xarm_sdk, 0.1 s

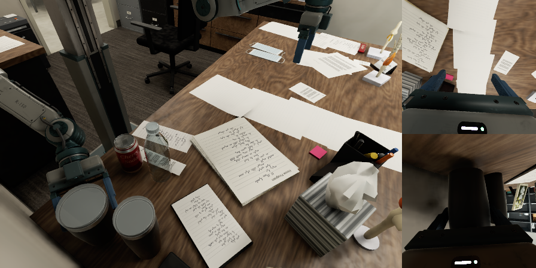R 470 -465 102, 82 -46 -34, 49 87 0, 90. L 711 229 266, 6 0 -100, 5 100 0, 110. Camera 772 -517 566, -35 61 -72, 85 52 2
right.set_servo_cartesian([469.6, -464.6, 102.1, 179.9, 69.9, 150.5])
right.set_gripper_position(697)
left.set_servo_cartesian([710.7, 228.7, 266.0, -180.0, 3.2, 177.0])
left.set_gripper_position(850)

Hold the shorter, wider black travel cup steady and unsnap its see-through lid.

right.set_servo_cartesian([449.8, -431.2, 156.6, 179.4, 70.3, 157.5])
right.set_gripper_position(541)
left.set_servo_cartesian([672.3, 207.7, 238.7, -180.2, 12.1, 169.0])
